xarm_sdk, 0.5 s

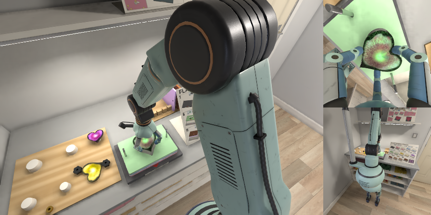R 397 71 959, 0 1 -100, 52 -85 -1, 72, tips 0 -43 146, 40 22 146, -37 22 146. Base. Head -27 46. Camera 42 174 1561, 62 -31 -72, -45 -89 0
arm.set_servo_cartesian([396.9, 71.0, 958.9, -179.5, -0.2, 31.5])
arm.set_gripper_position(430)
arm.move_thumb(0.0, -43.2, 146.4)
arm.move_index(39.5, 22.3, 146.5)
arm.move_middle(-37.3, 21.8, 146.4)
base.move(0.0, 0.0, 0.0)
head.move(-26.9, 46.2)

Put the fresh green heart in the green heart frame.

arm.set_servo_cartesian([396.8, 70.3, 946.9, -179.7, -0.3, 31.0])
arm.set_gripper_position(342)
arm.move_thumb(0.0, -36.8, 145.4)
arm.move_index(30.6, 17.1, 145.2)
arm.move_middle(-30.7, 17.6, 144.9)
base.move(0.0, 0.1, 0.0)
head.move(-26.9, 46.3)
